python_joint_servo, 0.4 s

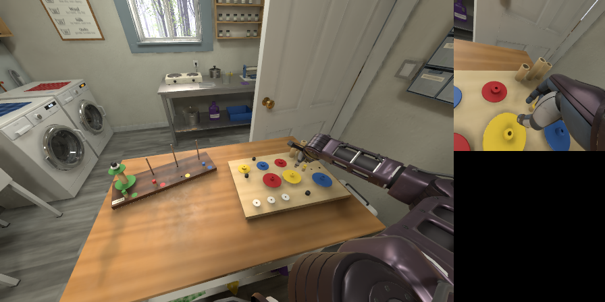R joints 109 104 -117 104 49 -64 83, 362 -565 91, 17 7 -98, 38 -93 0, 14, tips 13 21 105, 12 58 106, 5 37 62, -9 33 56, -18 33 50. Torso joints 639. Base. Head -32 39. Camera 122 -49 551, 65 -41 -63, -53 -85 0
arm.servo_j([1.905, 1.820, -2.042, 1.819, 0.847, -1.116, 1.453])
arm.gripper.move(0.014)
arm.move_thumb(0.013, 0.021, 0.105)
arm.move_index(0.012, 0.058, 0.106)
arm.move_middle(0.005, 0.037, 0.062)
arm.move_ring(-0.009, 0.033, 0.056)
arm.move_little(-0.018, 0.033, 0.050)
torso.move(0.639)
base.move(0.000, 0.000, 0.000)
head.move(-0.562, 0.687)

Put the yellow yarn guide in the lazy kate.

arm.servo_j([1.870, 1.848, -2.042, 1.647, 0.881, -0.999, 1.364])
arm.move_middle(0.005, 0.036, 0.062)
head.move(-0.560, 0.687)
